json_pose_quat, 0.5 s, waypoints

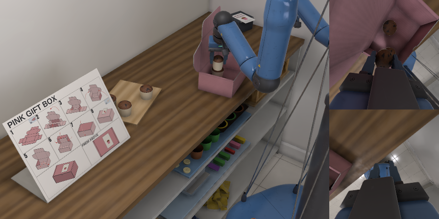R 497 -206 144, 16 0 -99, -4 -100 0, 30. L 438 191 151, 24 -13 -96, -50 -87 0, 47. Base. Camera -952 1143 1105, 72 -36 -59, -44 -90 0
{"right": {"position": [0.497, -0.206, 0.144], "rotation": [0.000, 0.997, -0.018, 0.079], "gripper": 0.030}, "left": {"position": [0.438, 0.191, 0.151], "rotation": [0.033, 0.957, -0.256, 0.132], "gripper": 0.047}, "base": [0.000, 0.000, 0.000]}

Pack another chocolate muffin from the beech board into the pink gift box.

{"right": {"position": [0.496, -0.207, 0.144], "rotation": [0.000, 0.997, -0.018, 0.080]}, "left": {"position": [0.530, 0.082, 0.126], "rotation": [0.039, 0.949, -0.282, 0.133], "gripper": 0.046}}
